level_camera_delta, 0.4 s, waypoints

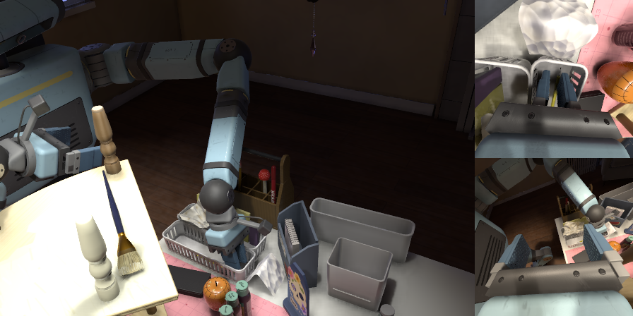R -331 423 711, 59 32 74, 76 8 -64, 94. L -55 772 732, 18 96 -20, -56 -7 -83, 17. Camera 807, -4 55 83, 100 7 0

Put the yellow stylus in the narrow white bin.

R500500500 L495513492500500500500
